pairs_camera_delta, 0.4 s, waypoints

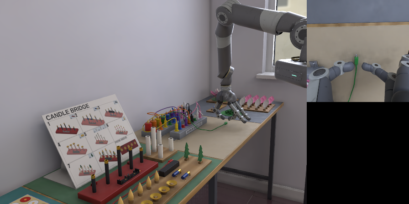R 427 101 1827, 7 98 20, 78 7 -62, 19, tips 0 -22 158, 30 123 159, 0 20 161, -30 123 159. Base. Camera 570, -4 -97 -23

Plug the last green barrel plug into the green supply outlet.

position x=+1 y=+4 z=+1 rotation rx=+0.2 ry=-0.1 rz=+0.0 grip=-1 thumb thumb_x=+0 thumb_y=-1 thumb_z=+0 index index_x=+0 index_y=+5 index_z=-5 middle middle_x=+0 middle_y=+1 middle_z=+0 ring ring_x=+0 ring_y=+3 ring_z=-3 | base forward=+0 left=+0 turn_left=+0.0
